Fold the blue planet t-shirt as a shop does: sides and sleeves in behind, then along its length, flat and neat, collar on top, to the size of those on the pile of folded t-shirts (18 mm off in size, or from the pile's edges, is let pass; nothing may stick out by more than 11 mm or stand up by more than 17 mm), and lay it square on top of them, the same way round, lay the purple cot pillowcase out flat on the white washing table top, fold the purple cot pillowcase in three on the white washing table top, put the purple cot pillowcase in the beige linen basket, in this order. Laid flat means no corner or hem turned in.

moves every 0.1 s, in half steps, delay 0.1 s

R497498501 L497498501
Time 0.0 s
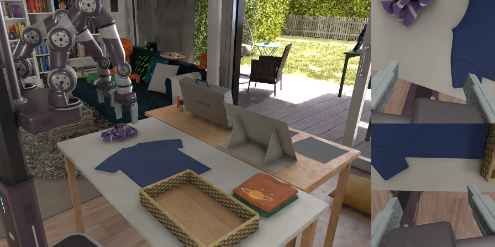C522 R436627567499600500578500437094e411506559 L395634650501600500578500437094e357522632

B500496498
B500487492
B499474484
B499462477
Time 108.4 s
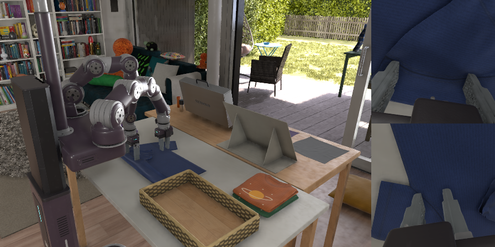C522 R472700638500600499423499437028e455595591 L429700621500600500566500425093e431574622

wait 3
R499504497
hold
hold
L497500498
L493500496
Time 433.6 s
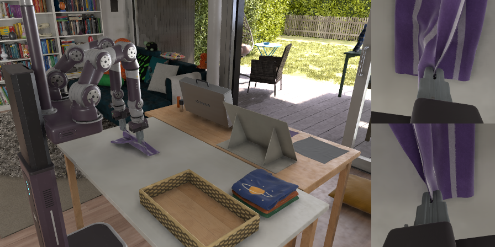C522 R441684629505600507578492562003e431558615 L410683672508600504422509437002e396557666

hold
R493506496 L495504497
R491512492501500498500 L491512492501500498500
R488518490504500498500 L488518490502500497500
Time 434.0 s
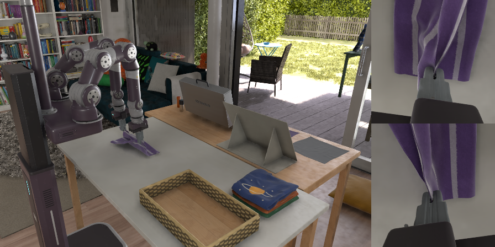C522 R440685628506600507578491562003e431559616 L409684672509600504423510437002e396559666

R482524487504500498500 L482524487502500497500
R479528485504500498500 L479528485502500497500
R477532483505500496500 L477532483501500494500
R477532481507500497500 L477532481501500494500
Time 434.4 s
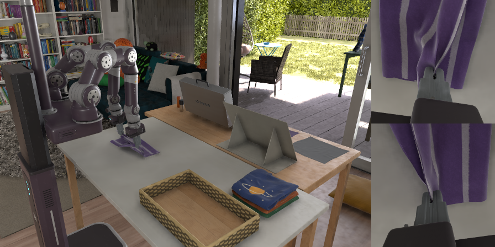C522 R436691625507599510578488562003e430563617 L406690669511599506423512438002e398563665

R478532482506500499500 L477532481501500494500
R480530483504500498500 L478528482
R481526486504500498500 L481526486502500497500
R484518488e496516502 L486520489e513528501
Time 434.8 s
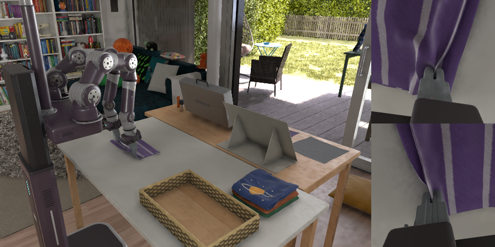C522 R432698622509599513577485561003e430571619 L402697665515599506423516438002e400571665

R489512491503500499500e501516506 L489512491e509512501
R494506494 L492506495e502510501
Le501504503
hold
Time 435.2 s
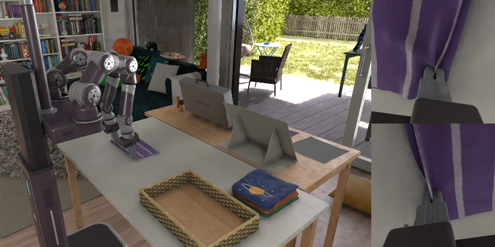C522 R430700620509598515577484561003e430575620 L400700664516599507423517438002e402575665

hold
L499498497499500502510
L499498497497500505507
L497500498495500508500
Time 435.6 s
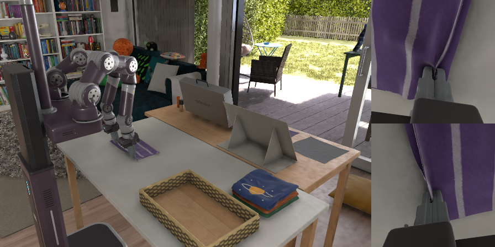C522 R430700620509598515577484561003e430575620 L400700664515599506423515438011e402575665

L495500497494500513508
L493498496493500515500
L493496493492500516513
L493496493493500515500
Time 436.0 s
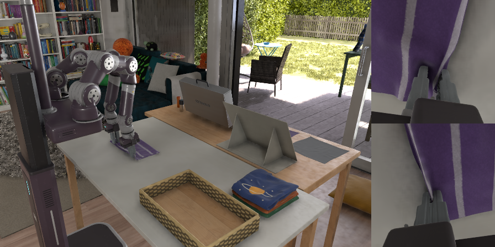C522 R430700620509598515577484561003e430575620 L399700663505600501422504437026e402574665

L493498493495500511514
L489498491497500508500
L486496489498500503514
L484496488
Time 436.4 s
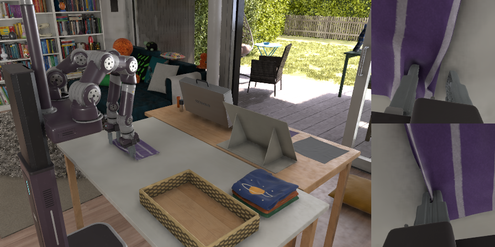C522 R430700620509598515577484561003e430575620 L397699662497600498422496437053e403573665

L486498489500500500505
L489500491502500497500
L492502495505500492500
L497506498509500489500
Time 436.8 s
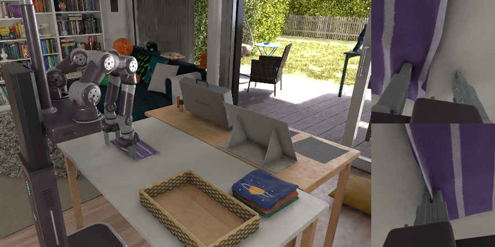C522 R430700620509598515577484561003e430575620 L394699659499600499422498437059e403573663

L498508499509500489500
L498508499508500491500
L497506501506500494500
hold
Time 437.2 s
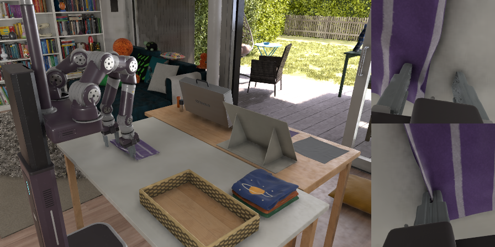C522 R430700620509598515577484561003e430575620 L394701659506600505422508437059e404576661

L497504501501500498500
hold
hold
L497498501
L497492501502500501497
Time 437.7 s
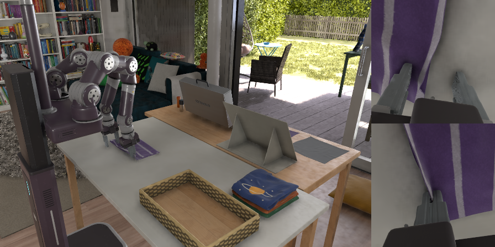C522 R430700620509598515577484561003e430575620 L394701659507600505423508437059e404576661

L500484500
L503480499500500500500
L507484504
L509492508500500500496
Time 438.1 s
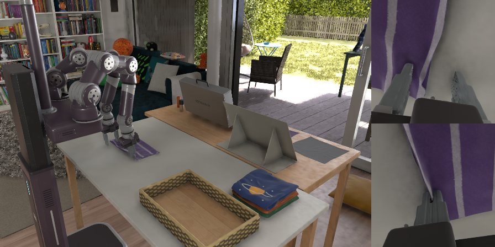C522 R430700620509598515577484561003e430575620 L395698660506600505423508437056e403572661

L511498509501500498500
L511502509
L507508507501500498500
L503514502
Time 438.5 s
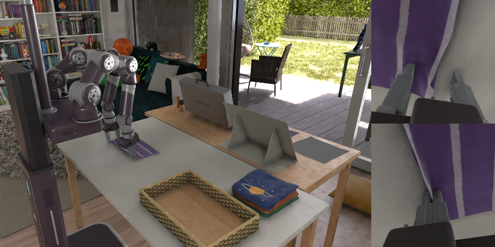C522 R430700620509598515577484561003e430575620 L397698662507600506423509437052e402572662

L500516500501500498500
L498514499501500498497
L497506498500500500497
hold
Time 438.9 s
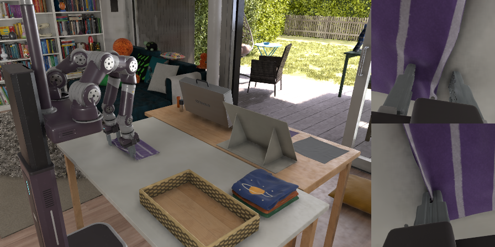C522 R430700620509598515577484561003e430575620 L398701662508600506423510437049e403576662

hold
hold
hold
L502502501504500498492
L505504503505500496485
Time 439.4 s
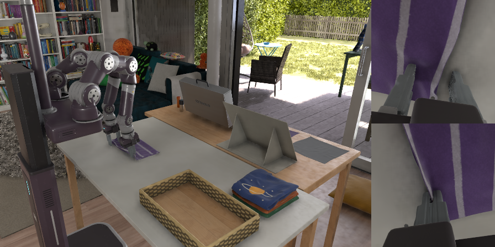C522 R430700620509598515577484561003e430575620 L398701662507600506423509437049e403576663

L507504504503500495500
L507502507503500495493
L511502509507500493500
L507502507508500491492
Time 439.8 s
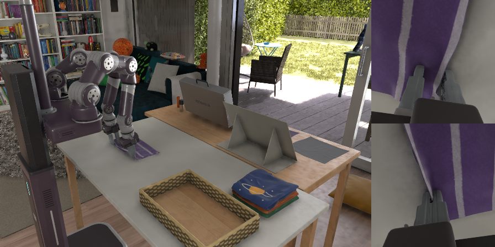C522 R430700620509598515577484561003e430575620 L398701663510599508423512438027e403576662

L507504507509500489500
L505504508509500489494
L508504510509500489500
L506504509508500491493
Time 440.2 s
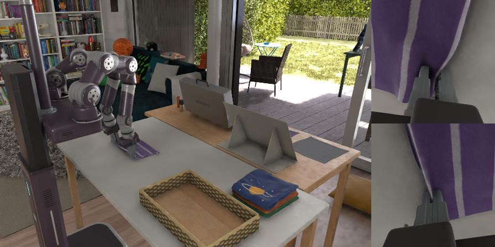C522 R430700620509598515577484561003e430575620 L400701664516598513424521439014e403577661

L508504510506500494493
L506502506504500498495
L504502505
hold
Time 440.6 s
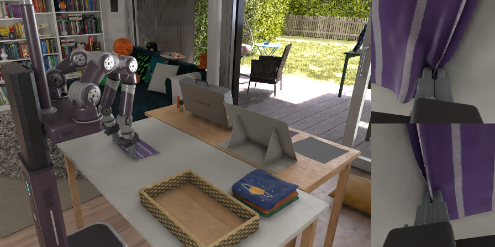C522 R430700620509598515577484561003e430575620 L401700665520597516425526439002e404578660

L502502501
hold
hold
hold
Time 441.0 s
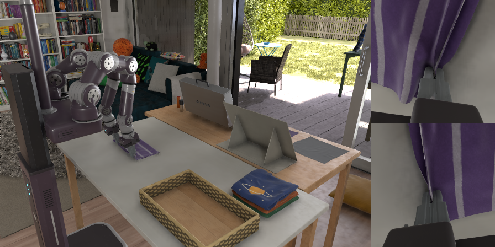C522 R430700620509598515577484561003e430575620 L402700666521596517425527440002e404578660

L498502499
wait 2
R502494501 L502496501496500502500
R504490505498500499500 L505488503492500502500
R507482507497500501500 L509480508489500503500
R512476510 L511472509488500504500
